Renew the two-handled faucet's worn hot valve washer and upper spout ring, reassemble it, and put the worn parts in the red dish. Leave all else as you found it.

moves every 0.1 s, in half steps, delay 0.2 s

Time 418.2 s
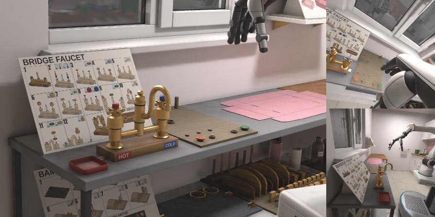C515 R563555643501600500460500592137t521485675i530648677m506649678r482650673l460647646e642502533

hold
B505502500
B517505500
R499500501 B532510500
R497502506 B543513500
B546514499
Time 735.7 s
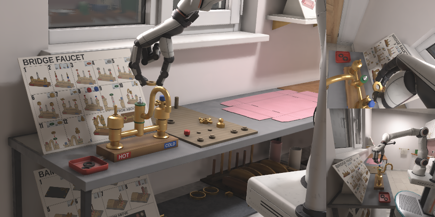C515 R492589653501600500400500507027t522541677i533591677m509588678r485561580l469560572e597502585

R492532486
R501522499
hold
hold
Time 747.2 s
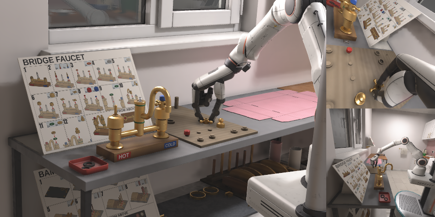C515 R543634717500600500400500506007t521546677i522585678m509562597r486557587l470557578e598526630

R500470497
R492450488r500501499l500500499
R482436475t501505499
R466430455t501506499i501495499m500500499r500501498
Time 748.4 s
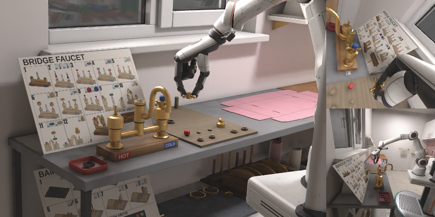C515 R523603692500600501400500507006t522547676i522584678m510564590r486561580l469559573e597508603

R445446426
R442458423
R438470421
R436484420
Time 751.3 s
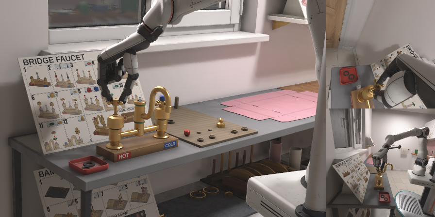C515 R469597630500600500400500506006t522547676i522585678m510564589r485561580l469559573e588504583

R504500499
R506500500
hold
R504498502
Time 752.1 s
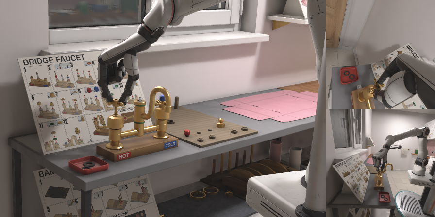C515 R470598630500600500400500506006t522547676i522585678m510564589r485561580l469559573e589504583

R501506499
R503508497
R503508497
R503506500
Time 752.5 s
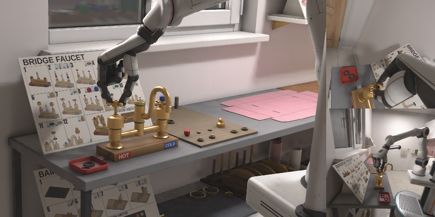C515 R469599630500600500400500506006t522547676i522585678m510564589r485561580l469559573e588504583

R503506500
R503506500
R501508499
R501508499
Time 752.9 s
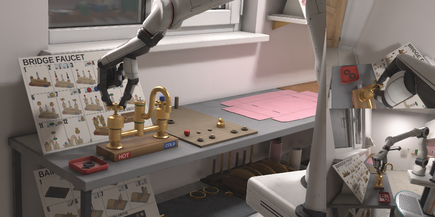C515 R469601630500600500400500506006t522547676i522585678m510564589r485561580l469559573e588504583

R503508500
R503508500
R503508500
hold
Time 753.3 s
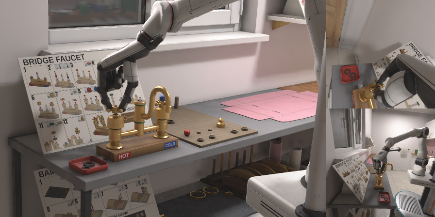C515 R469603630500600500400500506006t522547676i522585678m510564589r485561580l469559573e587505584

hold
hold
R501500499t501506499i501494499
Rt500501500i500499500
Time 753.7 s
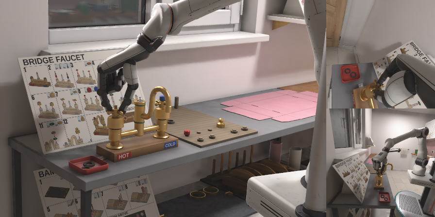C515 R469604630500600500400500506006t522547676i522585678m510564589r485561580l469559573e587505584

Rt500499500i500501500
Rt500499500i500501500
Rt500498500i500502500
R503498500t500498500i499503500
R503486500t500495500i499506500m500500503r500499502l500499502
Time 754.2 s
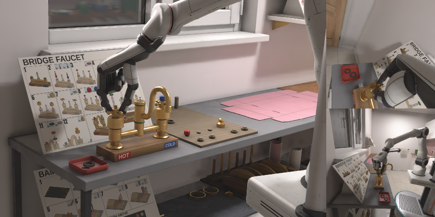C515 R469604630500600500400500506010t521545677i522587678m510564589r485561580l469559573e587505584

R503470500m500496506r500498506l500500504
R506446503m499500507r500499505l501497507
R514432509m499500505r500498508l501499504
R534436531m500500503r500498507l502497505
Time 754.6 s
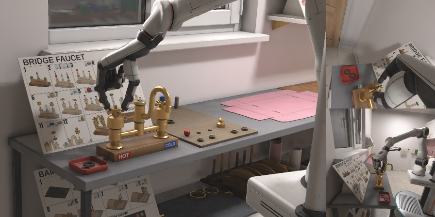C515 R469600630500600500400500506016t521540677i521592678m510561594r485559584l468559576e588504583

R555454553m500500503r500499507l501498504
R567474569m500500503r500500503l501499504
R572492575m500500503r500500502
R577500576m500500503l500500502
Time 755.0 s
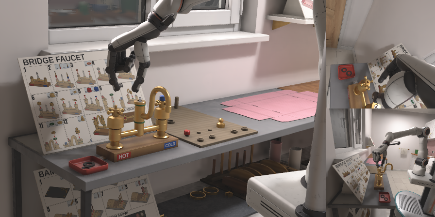C515 R480588640499600500400499506017t521540676i521593678m509562599r486557593l470555583e595502582

R575500575m500500503
R575500575m499500503
R575502575m499500503
R575504575m500501503
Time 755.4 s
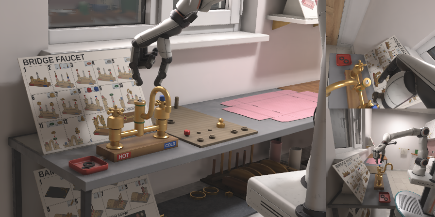C515 R496588655499600500400499506017t521540677i521593678m509561603r486557594l469555585e598502585

R577506576m500501502
R577514573
R575524569
R573534566
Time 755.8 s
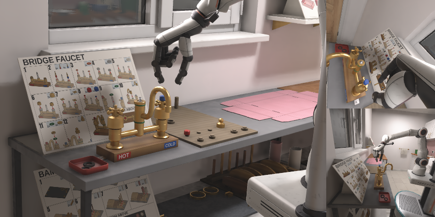C515 R510589669499600500400499506017t521540677i521593678m509562605r486557594l469555585e600503588

R573540563
R571544562
R572544559
R573546561m499500500
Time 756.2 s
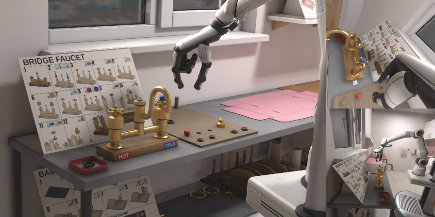C515 R528598685499600499400499506017t521540676i521593678m509562605r486557594l469555585e601505598

R573544561i501500500
R570544560
R569544559
R562538552
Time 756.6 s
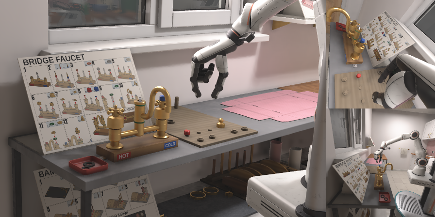C515 R542607696499600499400499506017t521540677i522593678m508562605r486557594l469555585e602508605

R554532543
R537522528
R522514518
R511504509
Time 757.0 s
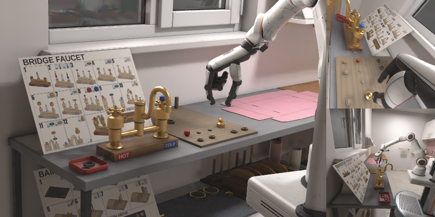C515 R555616708499600499400499506017t521540677i523593678m508562605r486557594l469555585e605514617

Rm499500500
R500498497
hold
Rm499500500
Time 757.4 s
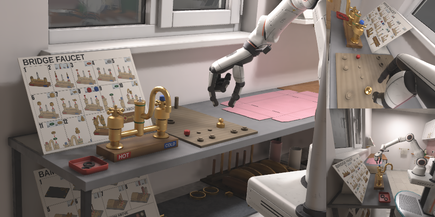C515 R557617709500600500400500506017t521540677i523593678m507562605r486557594l469555585e605515618

Ri501500500
R500506497m499500500
R499520496
R497538494i501500500
R496556493m499500500
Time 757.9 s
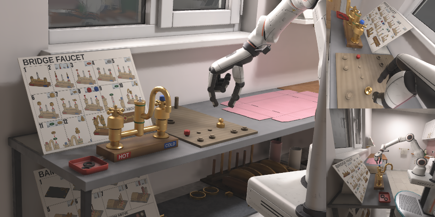C515 R556617709500600500400500506017t521540677i524593678m507562605r486557594l469555585e605515617

R496556493i501501500
R499542496
R501524499
hold
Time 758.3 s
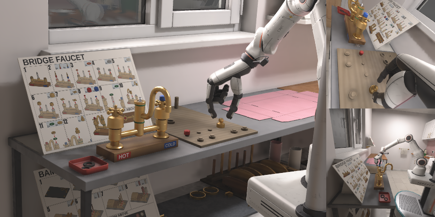C515 R555628708500600499400500506017t521540677i525592678m506562605r486557594l469555585e604517621

Rm499500500
Ri501500500
hold
R500498497t500505500i499497500
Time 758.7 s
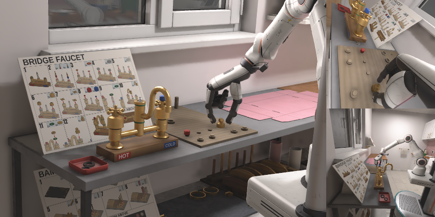C515 R555631708500600500400500506017t521540677i527593678m505562605r486557594l469555585e604518622

hold
R500500497m499500500
Rt500504500i501496499
Rt500504500i501494499
Rt500504500i501497500m499500501
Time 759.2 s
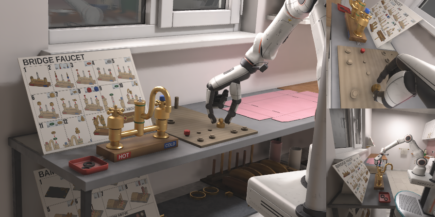C515 R555631707500600500400500506011t522545677i526591679m505562605r486557594l469555585e604518622

Rt500499500i501498500
Ri501497500m499500500
Rm499500500
Ri500497500m499500500
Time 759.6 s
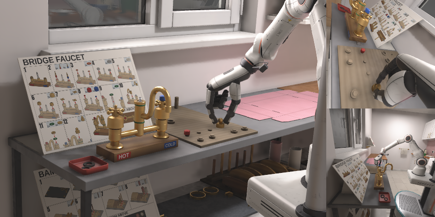C515 R555631707500600500400500506006t522547677i528587678m504562605r486557594l469555585e604518622

Ri501496500m499500500
Rt500502499i500499499
Rt501506499i501497498m499500498r500500497l501501498
Rt500506499i499497498m501499495r500500496l501501496
Rt500503500i498499500m502499495r500500496
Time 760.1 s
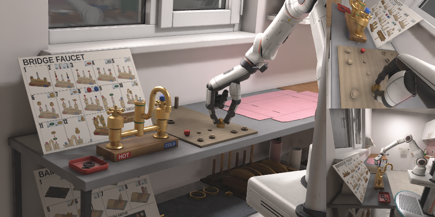C515 R555631707500600500400500506006t521546676i530583678m503561605r486557594l469555585e604518622

Ri497499500m503499495r500500496l501501496
Ri497498499m502501497r500501496
Ri497496499m502501497l500501497
Rt500503499m502501498r500501498
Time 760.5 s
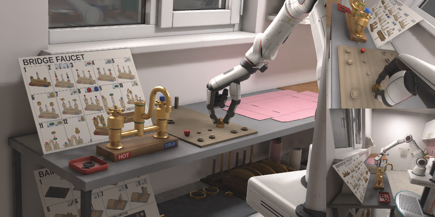C515 R555631707500600500400500506004t521548676i528585678m505561599r486557589l470556580e604518622

Rr500501498
Ri499496499m501501499
Rt499504499l501500499
Rm501501499r500501499
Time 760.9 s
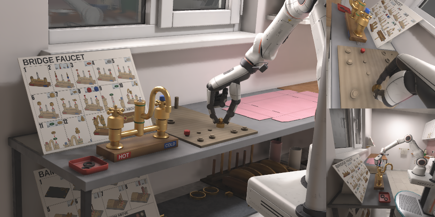C515 R555631707500600500400500506004t521548676i525584678m508562596r486558585l469557577e604518622

Ri500495499
Rt499504499i499495499m501500499r500501499
Rr499501499l500500499
Rt499505499m500500499
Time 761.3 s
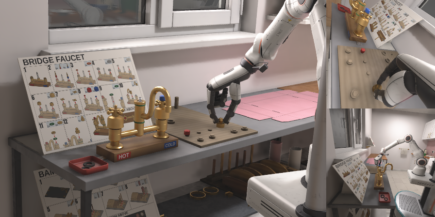C515 R555631707500600500400500506004t520548676i523584678m509563595r486559585l470557577e604518622

R501498499i501495498m500500499r500500499l500501499
Rm500500499r500500499
Rm500500499r500500499
Rr500501499l501500499
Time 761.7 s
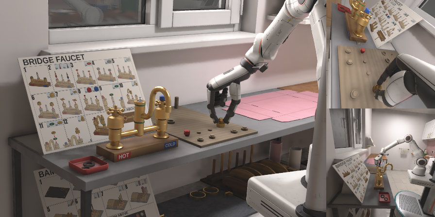C515 R555631707500600500400500506004t519548677i523583678m509563594r486559583l469558575e604518622

R501490499t500506499i500495499m500500498r500501499
R501478499t500506498r500501498
R495458494t501507498i501494498
R484440485i501493498m500501499l500501499
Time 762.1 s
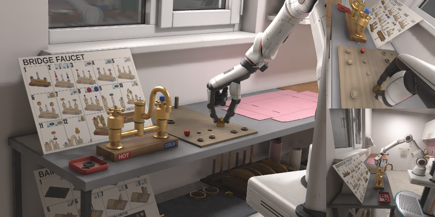C515 R555630707500600500400500506004t518548677i523583678m509563592r486560582l470558575e604517621

R467430471
R449430454
R437434447
R434436444
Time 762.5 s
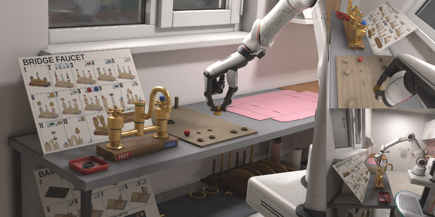C515 R548616702500600500400500506005t518548676i523583678m509564591r486561581l469559574e603512612

R434434444
R437436444
R436436443
R434436444
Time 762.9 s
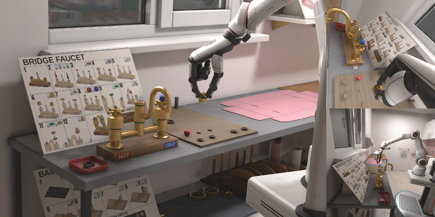C515 R534602690500600500400500507005t518548676i523583678m509564591r486561581l469559574e601507601

R434436444
R436438443
R434444438
R432454433
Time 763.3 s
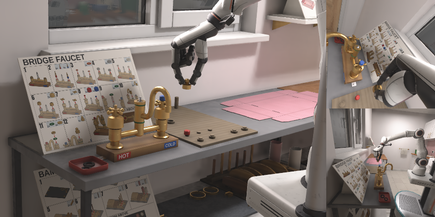C515 R519589678500600500400500507005t518548676i523583678m509564591r486561581l469559574e600504593

R430470428
R431484423
R432494421
R432496418
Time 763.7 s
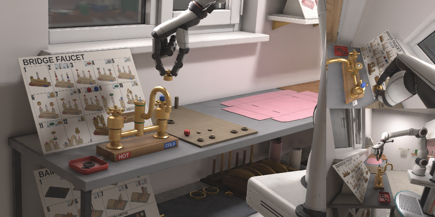C515 R503583664501600500400501507005t518548676i523583678m509564591r486561581l469559574e599502587

R436498423
R448502436
R463508455
R482518478
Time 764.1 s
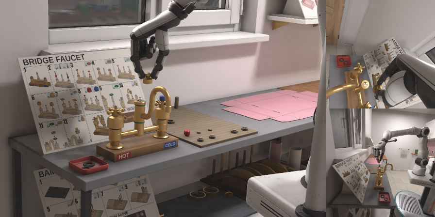C515 R488583648501600500400501506005t518548676i523583678m509564591r486561581l469559574e597502583

R497518494
hold
R503500500
R503498500
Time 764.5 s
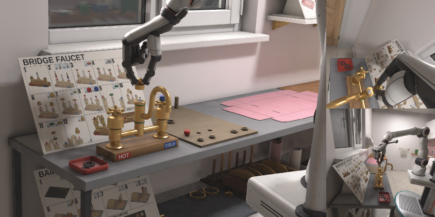C515 R485586645500600500400500506005t518548676i523583678m509564591r486561581l469559574e596502583

hold
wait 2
R504496502
hold
hold
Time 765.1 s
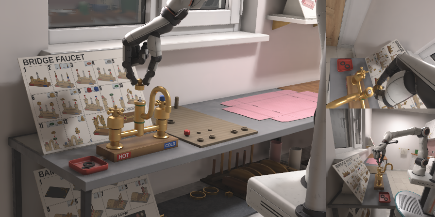C515 R485586645500600500400500506005t518548676i523583678m509564591r486561581l469559574e596502583

hold
R503500497
R503504497
R503506494
R504508493
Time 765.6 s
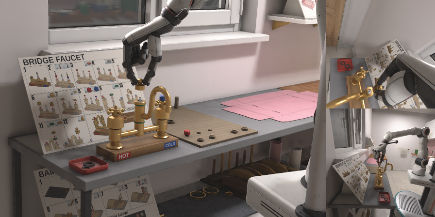C515 R486587645500600500400500506005t518548676i523583678m509564591r486561581l469559574e596502583

R504508493
R504508496
R504508496
R503508494
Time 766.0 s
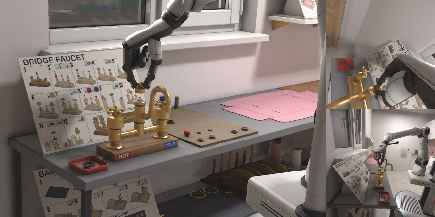C515 R486589644500600500400500506005t518548676i523583678m509564591r486561581l469559574e597502582

R503506494
R504506496
R503504500
R500500500
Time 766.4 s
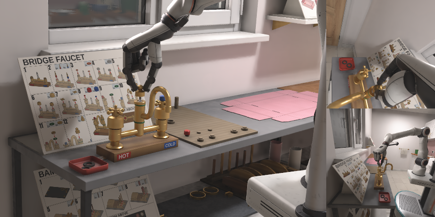C515 R486591643500600500400500506005t518548676i523583678m509564591r486561581l469559574e597502582

hold
R502498496
hold
R504498496
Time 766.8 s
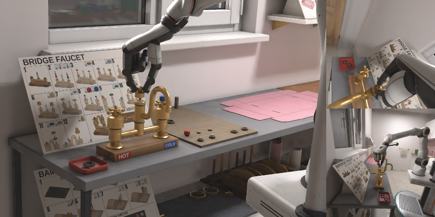C515 R486592643500600500400500506005t518548676i523583678m509564591r486561581l469559574e596502582

R506498497
R507500499
R507500502
R506500503
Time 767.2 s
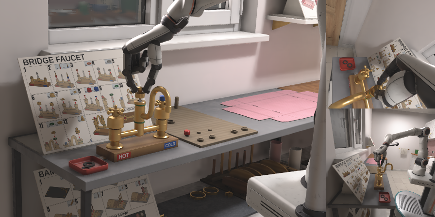C515 R486592642500600500400500506005t518548676i523583678m509564591r486561581l469559574e597502582

R503498503
R500498503
R499498501
hold
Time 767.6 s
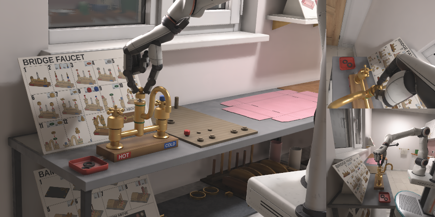C515 R486592643500600500400500506005t518548676i523583678m509564591r486561581l469559574e597502582

R500498497
hold
R502500496
R504500496
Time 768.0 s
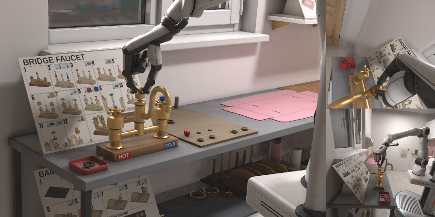C515 R486592643500600500400500506005t518548676i523583678m509564591r486561581l469559574e596502582

R506498497
R504498502
R503500506
R503502509
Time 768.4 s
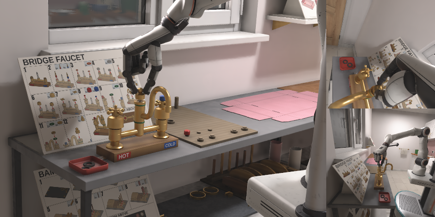C515 R486593643500600500400500506005t518548676i523583678m509564591r486561581l469559574e597502582

R504500507
R503500506
hold
hold
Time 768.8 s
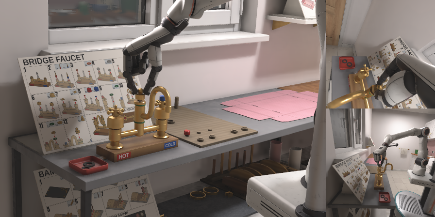C515 R486593644500600500400500506005t519548676i523583678m509564591r486561581l469559574e596502583

hold
Rt501503499i501497499m500500502r500500502l500500501
Rt500496500i501504500m500500503r500499503l500499502
Rt498496500i502504500m500500504r500499504l501499503
Rt492498500i506502500m500500504l501499503
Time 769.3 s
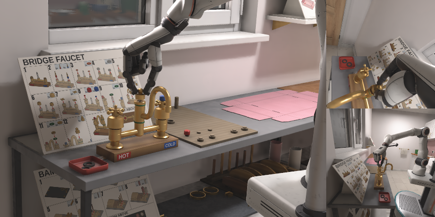C515 R486593644500600500400500506005t520547676i523583678m509564592r486560582l469559574e596502583

Rt487504500i511497500r500500503
Rt486508500i512493500m500500503l500500502
Rt491509500i508492500r500500502
Rt499508499i501493499m500500502l501500502
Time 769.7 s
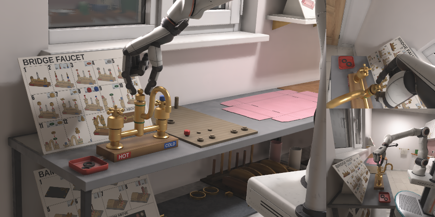C515 R486593644500600500400500506007t508546677i533584678m509564597r486560586l469558578e596502583

Rt505508499i496492498r500499502
Rt508508499i495492498m500500501
Rt507503501i496494499r500500501
Rt507502500i497495498m500500501
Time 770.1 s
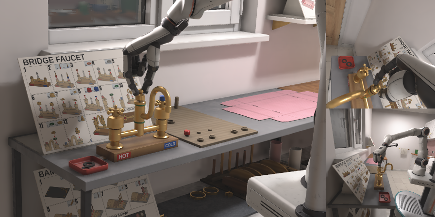C515 R486593644500600500400500506000t506557676i536577678m509564599r486559589l470558580e596502583

Rt508501500i496496498l500500501
Rt509501499i495496497
Rt510501499i494496498m500500501r500500501
Rt511502498i494495497
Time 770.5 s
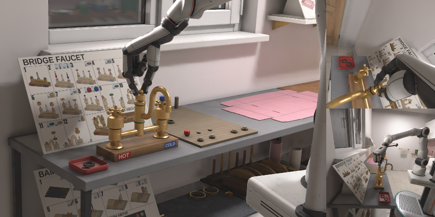C515 R486593644500600500400500506000t508555676i533579678m509564600r486559589l470558581e596502583

Rt511504498i494494497
Rt510505498i495493497
Rt509506499i498493498
Rt504498500i499501500
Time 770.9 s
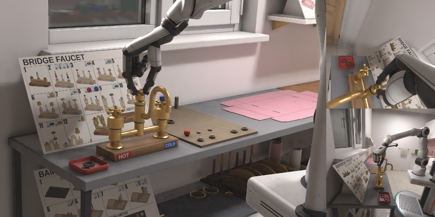C515 R486594645500600500400500506003t516549676i525583678m509564601r486559590l469558581e596502583

Rt502495500i499504500
Rt501495500i499504500
R503496497t496497500i504502500
Rt489502500i510499500
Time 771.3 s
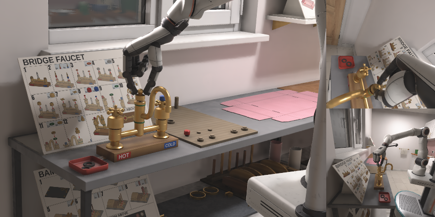C515 R486594645500600500400500506007t520546676i522585678m509564601r486559590l469558581e596502583

Rt485507500i514494500
Rt487509500i512492500
Rt495509500i505492499
Rt503508500i498492499
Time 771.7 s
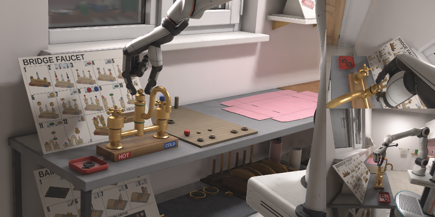C515 R486593644500600500400500506007t509546676i533584678m509564601r486559590l469558581e596502583

Rt508508499i495492498
Rt508504500i495494499
Ri496495498
Rt507502500i496496498
